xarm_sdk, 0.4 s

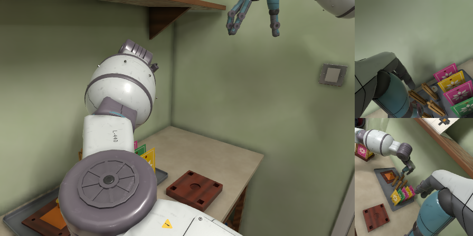R 589 -418 1402, 1 0 -100, 82 57 1, 119, tips 21 -14 152, 30 130 154, 6 130 155. L 938 -109 1096, 2 0 -100, -100 -2 -2, 23, tips 21 -28 154, 23 -88 155, 8 -54 93. Base. Camera 364 418 1411, 48 -80 -37, -85 -53 4
right.set_servo_cartesian([588.9, -417.6, 1401.7, 179.6, 0.1, 124.5])
right.set_gripper_position(850)
right.move_thumb(21.3, -13.6, 151.9)
right.move_index(29.9, 129.6, 153.6)
right.move_middle(5.8, 130.3, 154.5)
left.set_servo_cartesian([938.3, -109.4, 1095.7, -179.1, 0.2, -89.0])
left.set_gripper_position(165)
left.move_thumb(21.4, -27.7, 153.6)
left.move_index(22.5, -87.9, 154.5)
left.move_middle(8.3, -54.4, 93.0)
base.move(0.0, 0.0, 0.0)

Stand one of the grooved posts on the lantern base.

right.set_servo_cartesian([598.0, -417.2, 1397.2, 180.1, -0.2, 124.5])
right.move_thumb(21.2, -13.5, 151.9)
right.move_index(30.0, 129.5, 153.6)
left.set_servo_cartesian([945.4, -108.8, 1088.8, -179.6, 0.2, -89.0])
left.set_gripper_position(166)
left.move_thumb(21.5, -27.6, 153.5)
left.move_index(21.9, -88.0, 154.7)
left.move_middle(8.3, -54.5, 93.2)
base.move(76.3, 0.0, 0.0)
